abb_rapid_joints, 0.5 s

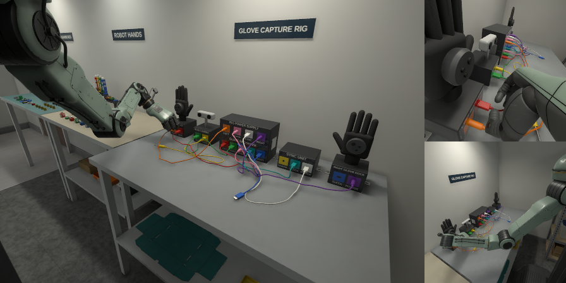R joints -37 41 65 -45 -108 123, 697 253 60, 41 -1 -91, -2 -100 1, 6, tips 22 38 129, 24 75 130, 8 52 89, -13 48 80. Torso joints 554. Base. Camera -70 -559 467, 74 53 -40, 59 -81 1
MoveAbsJ [-36.8,40.9,64.6,-45.5,-107.8,122.5], vmax, fine, tool0;
g_MoveTo 6.3;
Set_thumb [22.4,38.4,128.9];
Set_index [23.6,75.3,130.4];
Set_middle [7.9,52.2,89.1];
Set_ring [-13.3,48.2,79.6];
Set_torso [553.7];
Set_base [0.0,0.0,0.0];

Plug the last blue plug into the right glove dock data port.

MoveAbsJ [-32.1,27.3,91.9,-49.1,-112.6,112.9], vmax, fine, tool0;
g_MoveTo 6.6;
Set_thumb [22.1,38.1,129.0];
Set_index [23.3,75.3,130.3];
Set_middle [7.9,52.3,89.3];
Set_ring [-13.3,48.2,79.7];
Set_base [0.2,0.0,0.0];
